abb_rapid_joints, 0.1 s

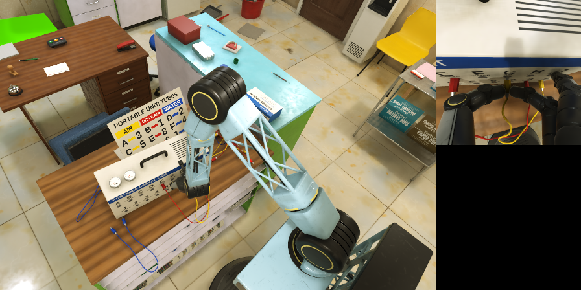R joints -6 53 5 130 37 -42 77, 647 17 122, 54 -26 -80, -29 -95 11, 6, tips 0 -17 159, 30 94 176, 0 12 161, -30 94 177. Torso joints 781. Base. Camera 147 449 1303, 36 -47 -80, -70 -71 9
MoveAbsJ [-6.2,53.3,5.3,129.7,37.1,-41.7,77.0], vmax, fine, tool0;
g_MoveTo 5.9;
Set_thumb [0.0,-17.4,158.8];
Set_index [30.3,94.5,176.3];
Set_middle [0.0,11.7,161.2];
Set_ring [-30.3,94.5,176.7];
Set_torso [781.2];
Set_base [0.0,0.0,0.0];

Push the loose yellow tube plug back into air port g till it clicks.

MoveAbsJ [-6.9,53.5,4.1,128.9,36.3,-40.7,77.7], vmax, fine, tool0;
g_MoveTo 0.0;
Set_thumb [0.0,-5.4,150.8];
Set_index [30.3,93.1,176.0];
Set_middle [0.0,-7.2,149.2];
Set_ring [-30.3,93.8,176.6];
Set_torso [782.2];
